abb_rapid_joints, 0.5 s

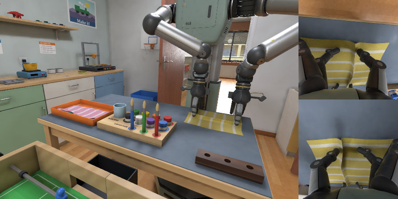R joints 73 -13 -120 94 -65 -23 8, 303 105 21, 9 2 -100, -98 -15 -9, 45, tips 0 -32 145, 23 102 129, 0 30 146, -23 103 129. L joints 68 66 -123 127 -45 -42 -32, 275 298 20, 9 2 -100, 98 17 9, 43, tips 0 32 145, 23 -101 130, 0 -29 146, -23 -99 132. Torso joints 848. Base. Camera 1081 367 318, -77 -56 -29, -60 80 2
T_ROB_R: MoveAbsJ [73.1,-12.6,-120.1,94.0,-65.2,-23.4,8.1], vmax, fine, tool0;
T_ROB_R: g_MoveTo 44.5;
T_ROB_R: Set_thumb [0.0,-31.9,145.2];
T_ROB_R: Set_index [23.0,102.3,129.3];
T_ROB_R: Set_middle [0.0,30.3,146.4];
T_ROB_R: Set_ring [-23.0,102.7,129.0];
T_ROB_L: MoveAbsJ [68.1,65.5,-123.0,127.3,-44.9,-41.7,-32.3], vmax, fine, tool0;
T_ROB_L: g_MoveTo 43.3;
T_ROB_L: Set_thumb [0.0,31.6,145.1];
T_ROB_L: Set_index [23.0,-101.2,130.5];
T_ROB_L: Set_middle [0.0,-29.4,146.0];
T_ROB_L: Set_ring [-23.0,-99.3,132.1];
Set_torso [847.9];
Set_base [0.0,0.0,0.0];

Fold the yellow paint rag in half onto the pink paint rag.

T_ROB_R: MoveAbsJ [73.2,-12.4,-120.1,93.0,-64.7,-23.0,7.0], vmax, fine, tool0;
T_ROB_R: Set_thumb [0.0,-31.8,145.2];
T_ROB_R: Set_index [23.0,102.9,129.1];
T_ROB_R: Set_middle [0.0,30.3,146.7];
T_ROB_L: MoveAbsJ [68.2,65.2,-122.6,126.4,-45.0,-40.9,-32.4], vmax, fine, tool0;
T_ROB_L: g_MoveTo 44.0;
T_ROB_L: Set_thumb [0.0,31.5,145.2];
T_ROB_L: Set_index [23.0,-102.2,129.8];
T_ROB_L: Set_middle [0.0,-30.1,146.5];
T_ROB_L: Set_ring [-23.0,-102.8,128.9];
Set_base [-0.1,0.0,0.0];
